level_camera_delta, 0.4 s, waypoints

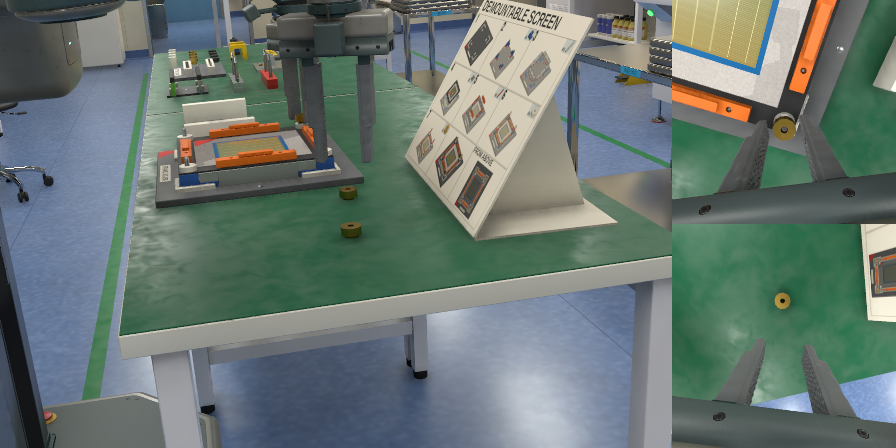R -8 255 996, 0 100 0, 97 0 -23, 46. L -86 319 1548, 0 100 0, -60 0 80, 39. Base. Camera 385, -2 33 94, 100 7 0

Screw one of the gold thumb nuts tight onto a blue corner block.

R500500500 L500500500500492499461 B500500500
